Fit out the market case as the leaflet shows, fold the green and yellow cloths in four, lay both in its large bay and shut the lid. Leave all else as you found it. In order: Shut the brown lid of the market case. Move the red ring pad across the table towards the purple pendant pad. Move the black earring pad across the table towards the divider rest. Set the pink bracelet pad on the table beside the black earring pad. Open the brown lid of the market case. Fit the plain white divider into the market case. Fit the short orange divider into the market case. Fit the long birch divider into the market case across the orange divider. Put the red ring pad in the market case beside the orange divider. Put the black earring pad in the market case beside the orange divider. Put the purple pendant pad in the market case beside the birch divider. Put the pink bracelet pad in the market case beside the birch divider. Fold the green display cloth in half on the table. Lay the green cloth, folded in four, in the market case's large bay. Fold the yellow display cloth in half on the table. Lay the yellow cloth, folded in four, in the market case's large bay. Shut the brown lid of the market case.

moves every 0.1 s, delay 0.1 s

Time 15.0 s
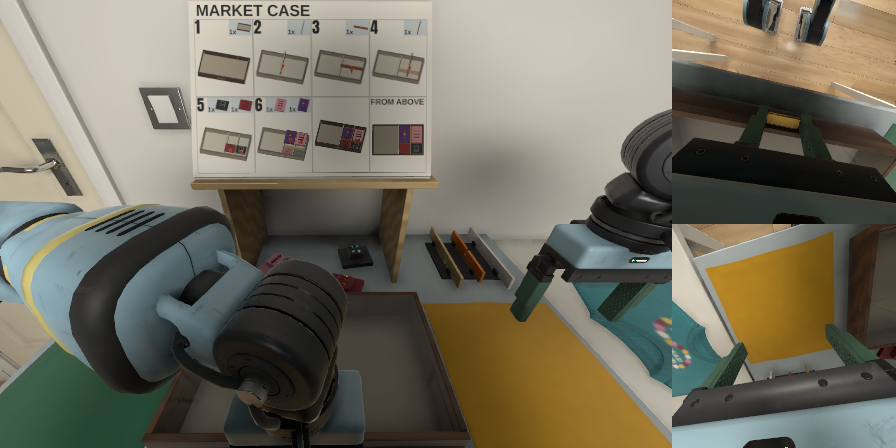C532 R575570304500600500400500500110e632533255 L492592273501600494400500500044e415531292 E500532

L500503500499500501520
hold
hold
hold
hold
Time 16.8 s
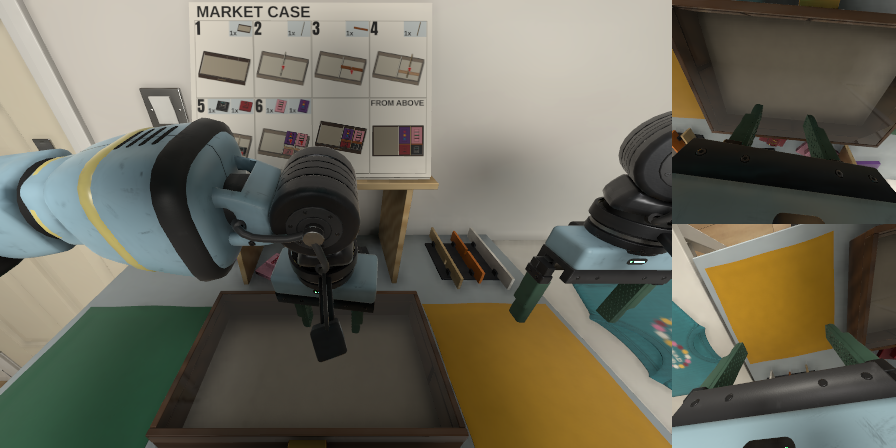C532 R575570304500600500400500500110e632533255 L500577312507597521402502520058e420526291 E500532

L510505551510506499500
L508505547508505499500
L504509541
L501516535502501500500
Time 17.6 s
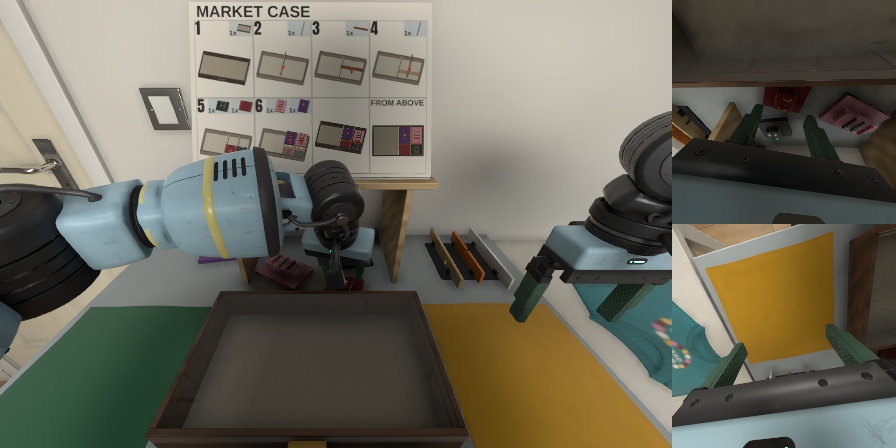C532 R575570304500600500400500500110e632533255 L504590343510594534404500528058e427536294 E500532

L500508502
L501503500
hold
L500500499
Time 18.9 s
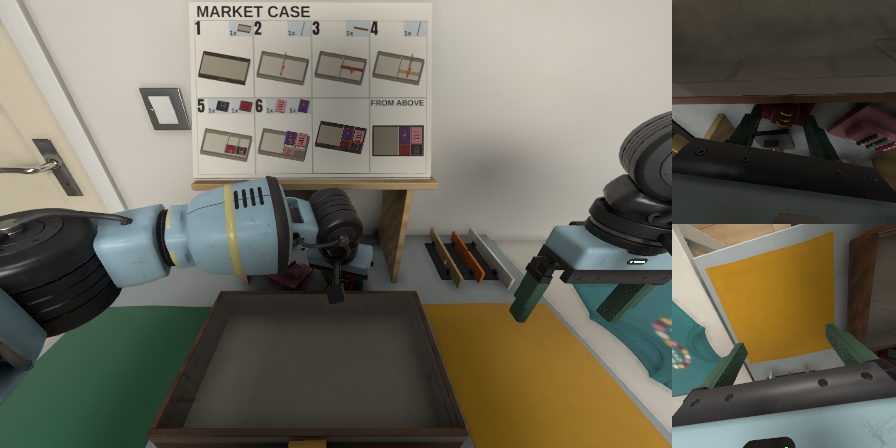C532 R575570304500600500400500500110e632533255 L505599348511593534405500531058e430541295 E500532

hold
L500501501500500500500
hold
L500500500500500500462
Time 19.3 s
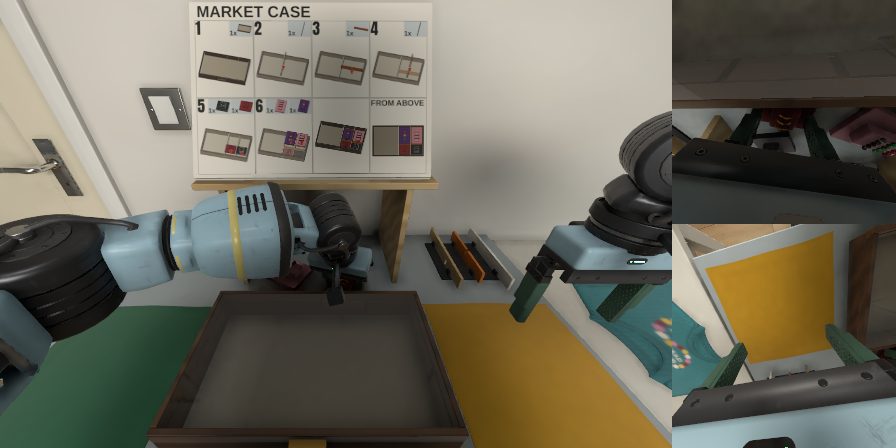C532 R575570304500600500400500500110e632533255 L506601348511593534405500531058e430542295 E500532

hold
L500500500
hold
hold
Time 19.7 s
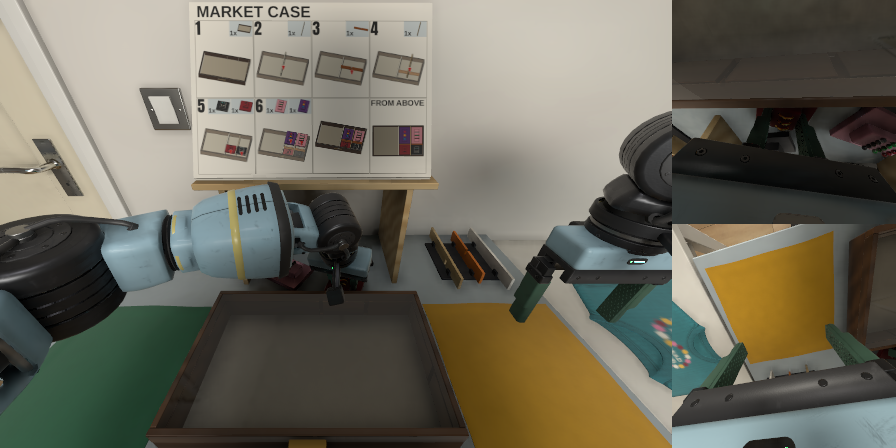C532 R575570304500600500400500500110e632533255 L506601348512593534405500531033e430542295 E500532

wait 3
R496501502501505501460 L500494500
R492501503502511503460 L500485500
R486502505504519505460 L500474500
R481503508505526506469 L500466499e500479498
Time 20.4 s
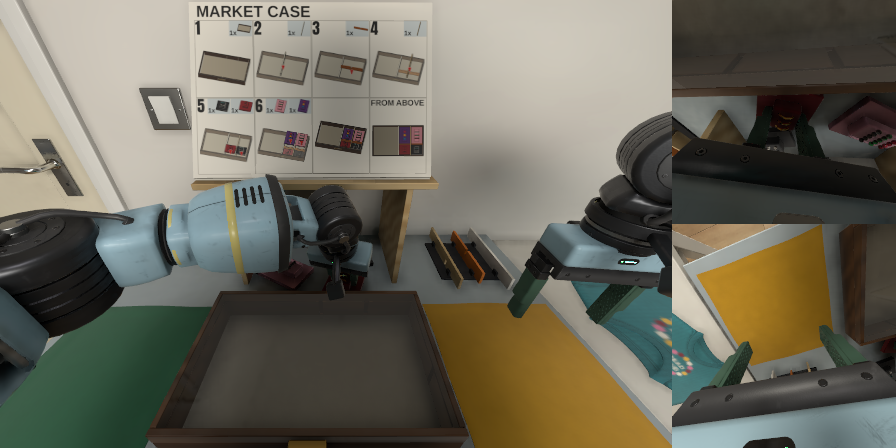C532 R572571305496600504401496517080e632533255 L506595348512593534405500531033e430539295 E500532

R478503510506530506500 L500463494
R478502510506531507500e496496505 L500464488
R478502509506531507500e495495506 L500470479
R478503509506531507500e494497508 L500477470
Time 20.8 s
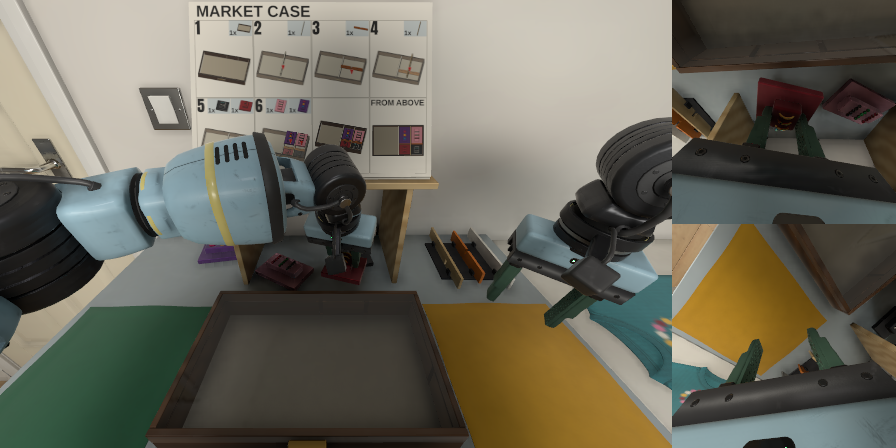C532 R562572310491598516420484558063e630532258 L506579343512593534405500531033e428530293 E500532

R478503510507531507500e492497510 L501487465
R480502510507531507500e491498511 L498495464
R480503509506531507500e489497513 L484500471499499500500
R479503510506531508500e486496515 L468500481499498500500
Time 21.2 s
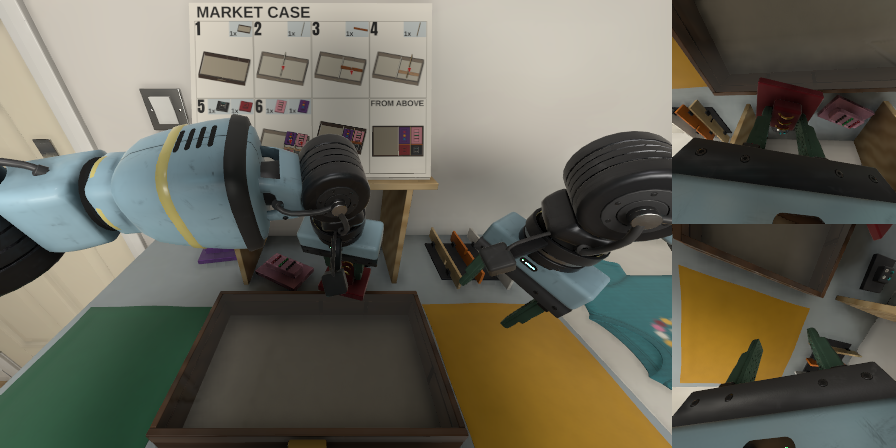C532 R552574314493595530458470586063e625531264 L503576328511593535405500530033e421526291 E500532

R478502510506530509500e485495515 L455501489499496500500
R479502509506530510500 L448501493500496500500
R480503509507530511500 L446500493500496500500
R479503509507529512500 L446500493499495501500
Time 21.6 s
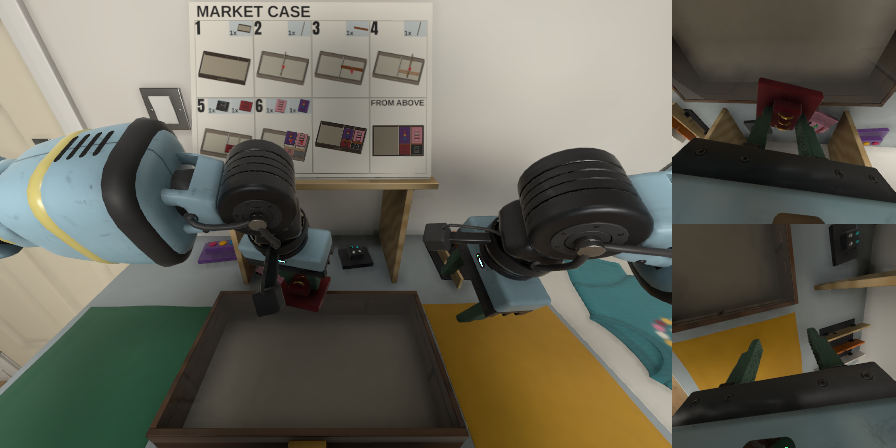C532 R543575318496590542505458591063e619529271 L481576324510593535403501525033e401527285 E500532

R479503509506528514500 L447501494499495501500
R479503509507528515500 L447501494500496500500e457505472
R479503509507528516500 L446500493500496500500e460504469
R479502509507527517500 L446500493499496500500e462507467
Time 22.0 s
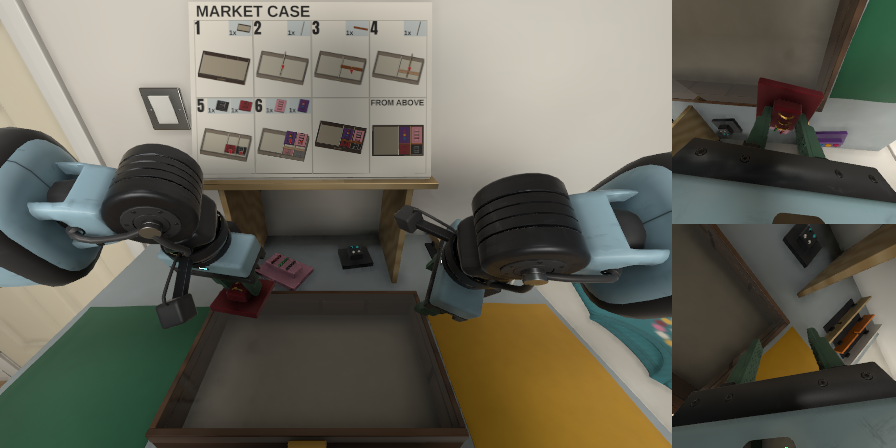C532 R534576322496585553551456574063e611531277 L457576321507593536402501518033e381529273 E500532

R480502510507526518500 L447500493499495500500e464509465
R479503509507525519500 L447501494500495501500e469509465
R479502509507525520500 L448507495500496501500e472510464
R479502509507524521500 L452516496500495500500
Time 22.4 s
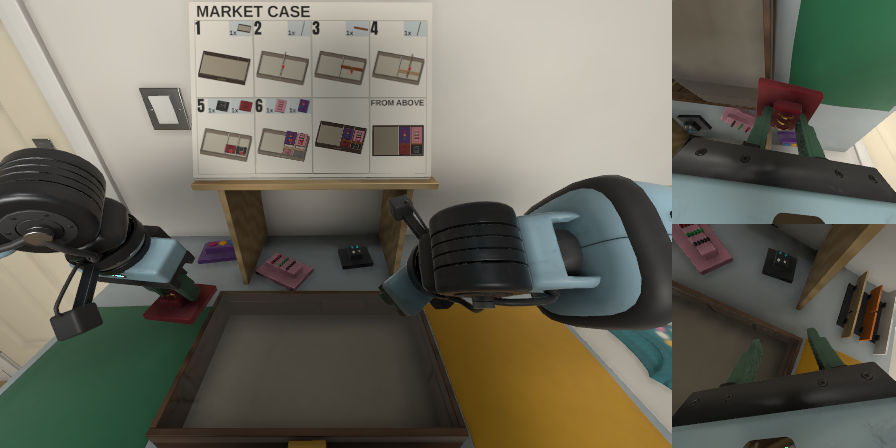C532 R524577326496577563586470542063e604535283 L433577319504593536401500512033e367534257 E500532

R479503509508523521500 L463526499500495500500
R481503511507523520500 L475533502500497500500
R485503517506519516500 L486530502500498500500
R489504524504513512500e484509507 L493524501
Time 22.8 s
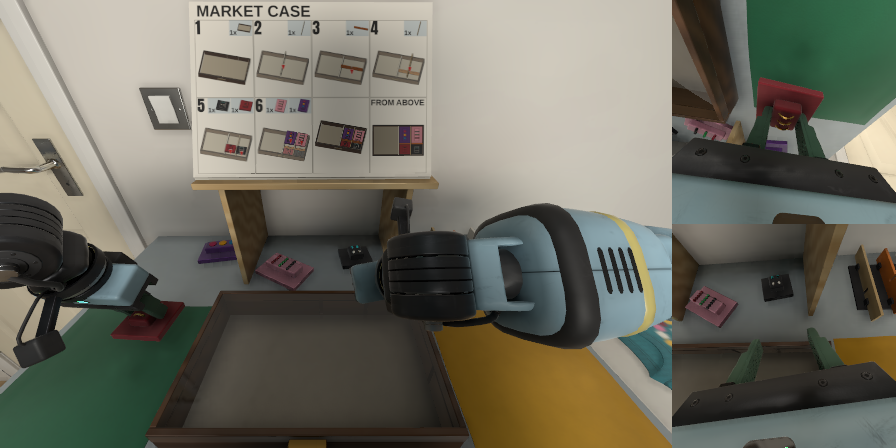C532 R516578332497569572599495509063e595542288 L421589319503593536400501506033e361540248 E500532

R494508532502506506500e491507504 L497520500
R498514537501501502500e495508502 L499519500
R500519538e495510502 L500517500
R501522536 L500513500
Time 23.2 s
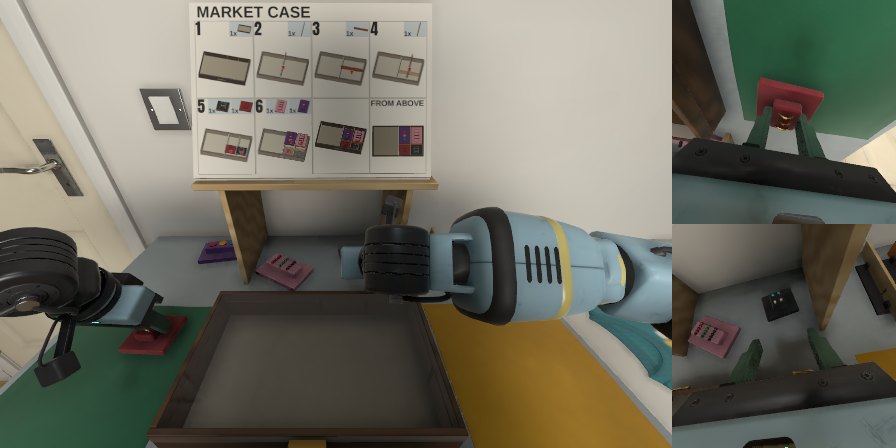C532 R514584348497567574600501503063e591546290 L420598319503593536400500506033e361543248 E500532

R500522533 L500507500
R500519531 L500502500500499500522
R501517522
R500513512
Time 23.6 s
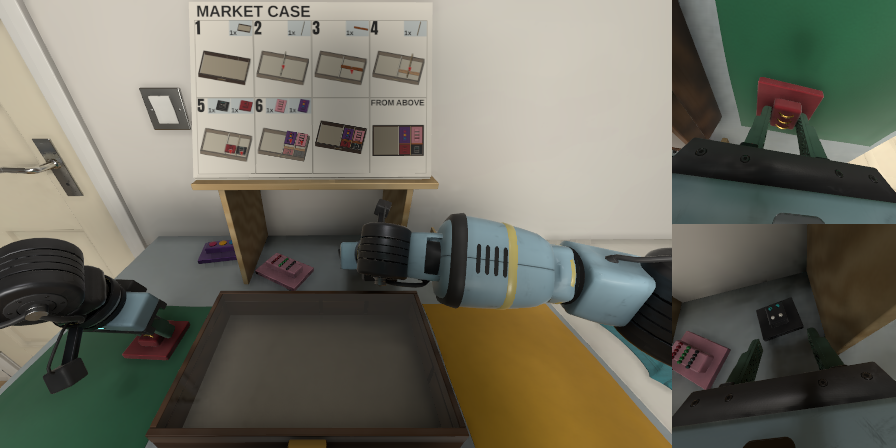C532 R514593360497568574600501503063e588551291 L420600319502593536400501505050e361543248 E500532

R500507505
hold
hold
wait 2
R496500502
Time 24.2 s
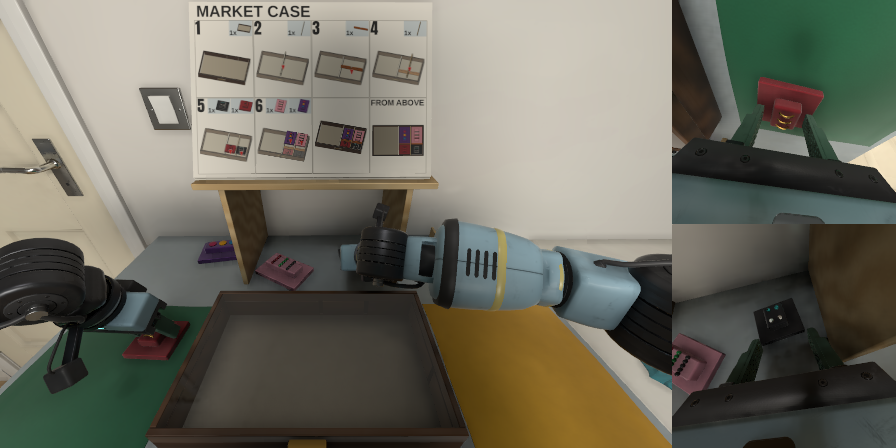C532 R514594362497567574600501504063e587552291 L420600319502593536400501505055e361543248 E500532

R492500506501501499500
R493503513
R496507519e488500503
R499508522
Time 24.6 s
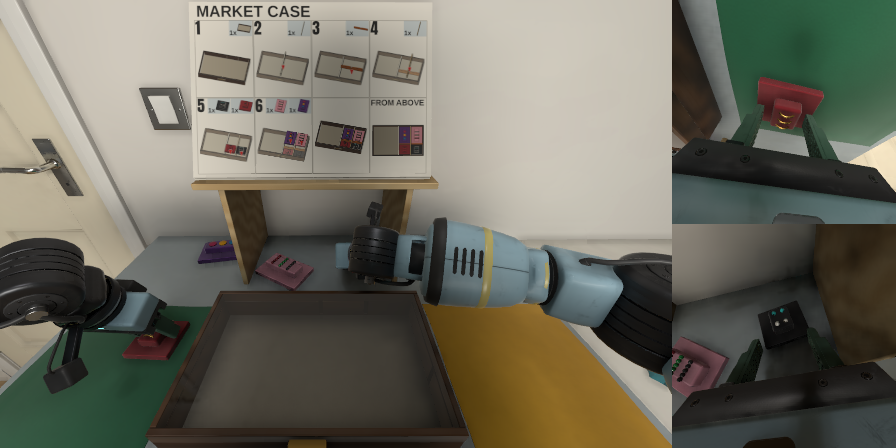C532 R512595366498567574600500503063e582552293 L421600319502593536400501505055e361543248 E500532

R499507522
R499507518
R499505513
R500503507
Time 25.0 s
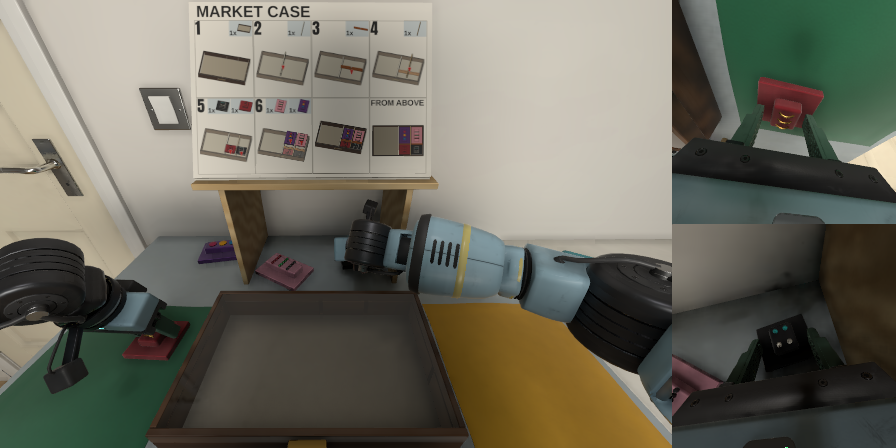C532 R512599375498567574600500503063e578554293 L420600319502593536400501505055e361543248 E500532

hold
hold
R500500500500500500460
R500500500500500500460
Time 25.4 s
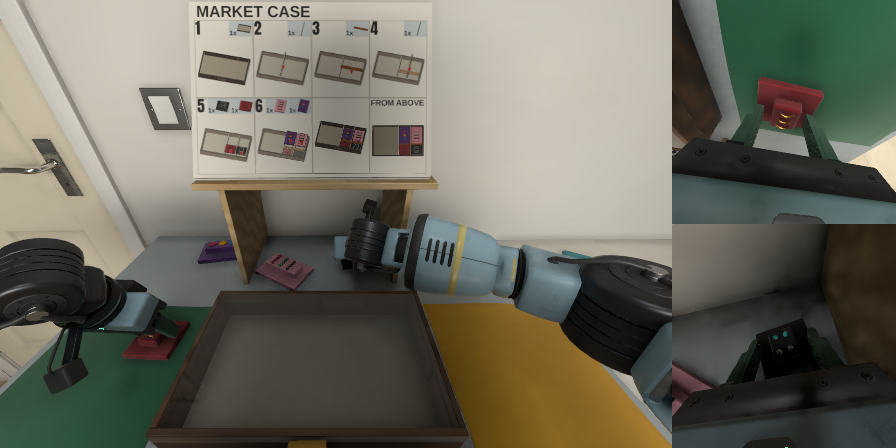C532 R511599376498567574600500503055e577554293 L420600319502593536400501505055e361543248 E500532

R500500500500500500460
R500500500500500500472
hold
hold
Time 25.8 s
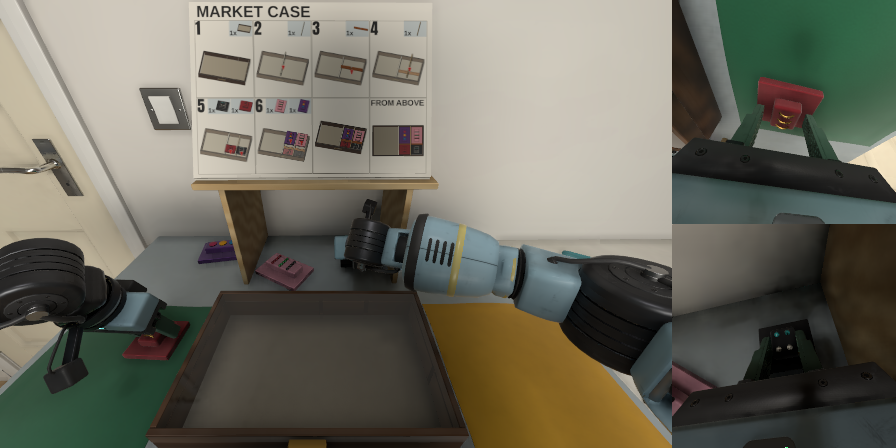C532 R511599376498567574600500503033e577554293 L420600319502593536400501505055e361543248 E500532

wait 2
R500496496
R500493490
R500492479
R500492469
